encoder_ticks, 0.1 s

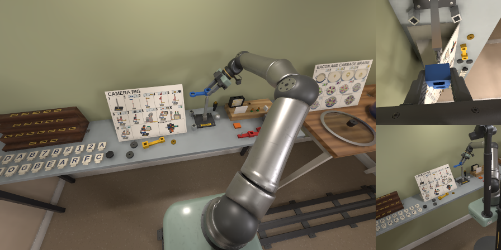R joints 48 52 49 70 6 79 79, 626 -87 247, 0 68 -73, -100 0 0, 33. Torso joints 533. Base. Camera 9 137 720, 64 -11 -76, -17 -99 0
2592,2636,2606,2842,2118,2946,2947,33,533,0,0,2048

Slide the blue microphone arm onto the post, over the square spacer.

2592,2639,2604,2846,2117,2942,2943,0,532,0,0,2048
